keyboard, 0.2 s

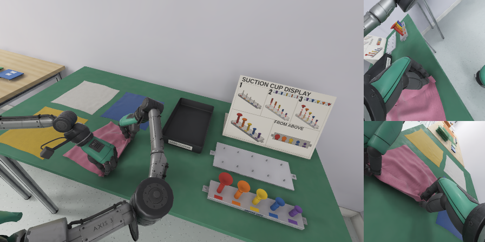R -166 594 528, 0 100 0, -96 0 28, 2, tips 15 37 125, 21 52 126, 4 55 126, -13 54 122, -29 54 110. L -216 593 356, 0 100 1, -96 0 28, 0, tips 15 -41 125, 21 -56 126, 4 -53 125, -13 -54 122, -29 -54 110. Base. Camera 619, 8 67 74, 99 -11 0

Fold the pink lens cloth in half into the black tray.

R> z32 thumb 0 -11 0 index 0 12 0 middle 0 10 0 ring 0 6 0 little 1 10 -1 L> z34 thumb 0 15 0 index 0 -11 0 middle 0 -10 1 ring 1 -8 -1 little 1 -9 -1
